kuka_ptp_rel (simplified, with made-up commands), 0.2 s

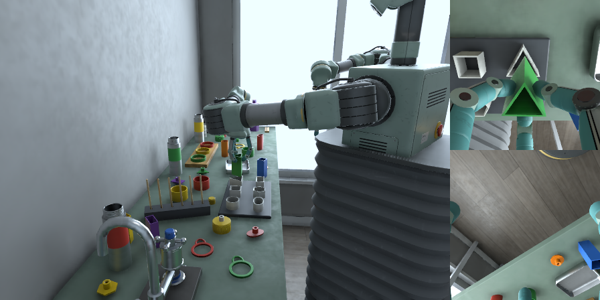R joints 111 52 -110 122 -111 96 156, 416 -249 212, 0 0 -100, 47 88 0, 142, tips 0 -82 147, 71 41 147, -71 41 147. L joints 79 22 -81 84 -139 115 4, 551 92 130, 1 0 -100, 94 -34 1, 22, tips 0 18 146, 17 -9 146, -17 -10 146. Torso joints 412. Base. Camera -289 917 546, 71 -64 -31, -67 -74 -2

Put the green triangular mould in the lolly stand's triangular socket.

L: PTP_REL {A1 -0.36, A2 -0.16, A3 -0.38, A4 -0.48, A5 -0.24, A6 -0.01, A7 0.26}
L: GRIP(7.7)
